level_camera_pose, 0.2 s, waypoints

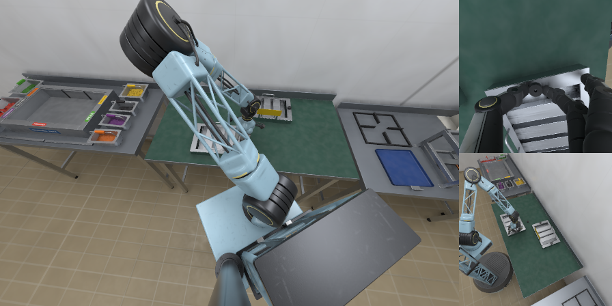R 93 774 577, -1 100 0, -37 0 -93, 23, tips 0 -24 175, 30 95 176, 0 22 178, -30 95 176. Base. Camera 837, 0 86 51, 100 0 0
R523694394499600500463500407023t500500500i500500500m500500500r500500500 B500500500

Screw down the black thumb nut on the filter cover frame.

R523694394499600500471500404023i500500501m500499500r500501500 B500500499
